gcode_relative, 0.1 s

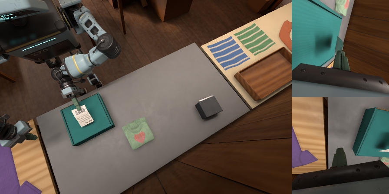R 582 -230 180, 16 9 -98, -35 94 3, 0. L 537 21 168, 90 -3 -43, 43 -1 90, 0. Base. Camera 895 232 956, -28 18 -94, 48 88 2

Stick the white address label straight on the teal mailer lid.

T1 G91 G1 X0.3 Y3.9 Z0.0 A-0.2 B0.0 C1.3 S1.6
T2 G91 G1 X0.3 Y-0.6 Z-1.4 A0.0 B0.0 C0.0 S4.8
